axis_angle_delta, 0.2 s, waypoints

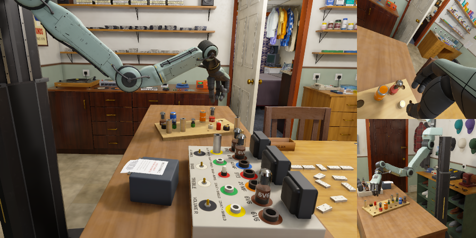R 582 513 155, 1 5 -100, 26 97 5, 38, tips 19 28 149, 31 85 150, 8 85 150, -13 48 80. Base. Camera 863 -609 388, -38 88 -29, 92 40 1

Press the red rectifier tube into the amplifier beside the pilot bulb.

position: -2.0 4.1 -1.3; rotation: 0.89 -0.46 0.05 0.4; gripper: 3.8; thumb: 0.0 0.0 0.0; index: 0.0 0.0 0.0; middle: 0.0 0.0 0.0; ring: 0.0 0.0 0.0
base: 0.0 0.0 0.0
